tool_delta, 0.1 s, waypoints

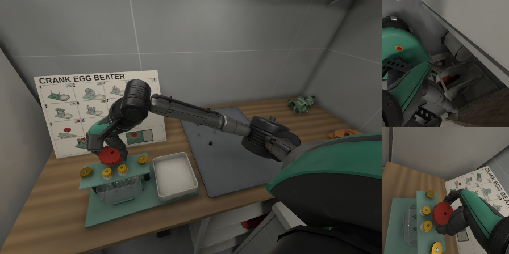R -210 346 285, -4 100 4, -96 -5 27, 61, tips 15 8 124, 24 84 126, 6 86 125, -10 43 56, -22 42 51. L -326 659 -16, 55 -18 81, -6 -98 -18, 96, tips 15 12 123, 21 -106 124, 4 -106 125, -13 -107 122, -28 -104 102. Base. Head -34 36. Camera 1353, 3 64 77, 100 -4 0

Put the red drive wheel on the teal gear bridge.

R502499504502501500485t501519499i499491500m500491499r500500500l501499501 L501500500499499500500 B500500500 E501498
